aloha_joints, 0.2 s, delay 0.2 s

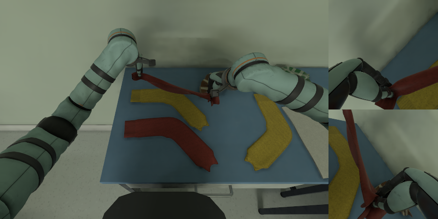R joints 53 58 -43 121 74 -95 82, 495 -172 951, 0 0 -100, 98 20 0, 0, tips 13 30 105, 18 42 105, 3 39 104. L joints 56 20 -26 89 56 -113 76, 603 98 953, 0 0 -100, -100 0 0, 0, tips 13 -32 105, 18 -42 106, 3 -41 105. Torso joints 250. Base. Head 0 48. Camera 133 -1 1365, 57 0 -82, 0 -100 0
[0.984, 0.356, -0.447, 1.559, 0.971, -1.968, 1.328, 0.00, 0.013, -0.032, 0.105, 0.018, -0.042, 0.106, 0.003, -0.041, 0.105, 0.927, 1.007, -0.757, 2.105, 1.296, -1.661, 1.438, 0.00, 0.013, 0.030, 0.105, 0.018, 0.042, 0.105, 0.003, 0.039, 0.104, 0.250, 0.000, 0.000, 0.000, 0.000, 0.839]

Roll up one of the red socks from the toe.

[0.884, 0.334, -0.457, 1.732, 0.988, -2.103, 1.436, 0.00, 0.019, -0.073, 0.079, 0.014, -0.015, 0.089, 0.005, -0.028, 0.097, 0.843, 1.079, -0.754, 2.252, 1.267, -1.667, 1.513, 0.00, 0.019, 0.071, 0.080, 0.014, 0.015, 0.088, 0.004, 0.028, 0.096, 0.250, 0.000, 0.000, 0.000, -0.001, 0.839]
